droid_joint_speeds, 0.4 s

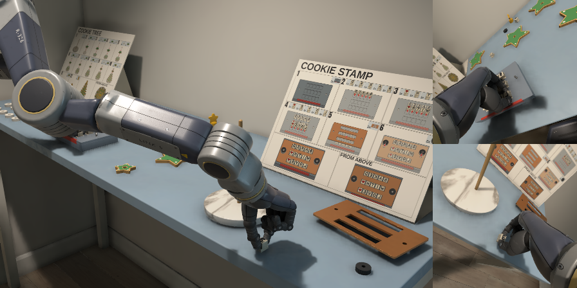R joints 90 50 -47 36 72 -66 -77, 320 -678 22, 0 0 -100, 100 2 0, 3, tips 15 35 124, 16 60 125, 7 44 71, -10 40 63, -21 39 57. L joints 67 24 -128 109 -17 -80 70, 359 57 45, 2 1 -100, -100 -6 -2, 4, tips 15 -33 124, 16 -58 125, 7 -46 62, -10 -43 56, -22 -42 51. Torso joints 699. Base. Camera -246 -1144 473, 65 67 -34, 72 -70 0

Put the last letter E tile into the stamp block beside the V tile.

[0.06, 0.01, -0.01, 0.18, -0.05, -0.10, 0.14, 1.00, 0.000, 0.000, 0.000, 0.000, 0.000, 0.000, 0.000, 0.001, -0.010, 0.000, 0.000, -0.010, -0.001, 0.001, -0.006, 0.00, 0.00, 0.00, 0.00, 0.00, 0.00, 0.00, 1.00, 0.000, 0.000, 0.000, 0.000, 0.000, 0.000, 0.000, 0.000, 0.000, 0.000, 0.000, 0.000, 0.000, 0.000, 0.000, 0.000, 0.000, 0.000, 0.000]
